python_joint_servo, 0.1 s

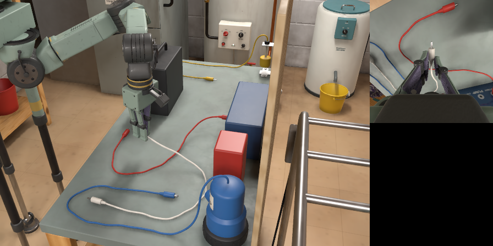R joints -36 111 82 101 66 95 -47, 676 -146 82, -4 1 -100, 34 94 0, 12. Torso joints 599. Base. Camera 1033 -943 694, -24 79 -56, 96 27 -2
arm.servo_j([-0.634, 1.941, 1.427, 1.766, 1.148, 1.655, -0.826])
arm.gripper.move(0.012)
torso.move(0.599)
base.move(0.000, 0.000, 0.000)

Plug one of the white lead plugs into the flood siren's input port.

arm.servo_j([-0.613, 1.942, 1.402, 1.727, 1.153, 1.702, -0.650])
arm.gripper.move(0.000)
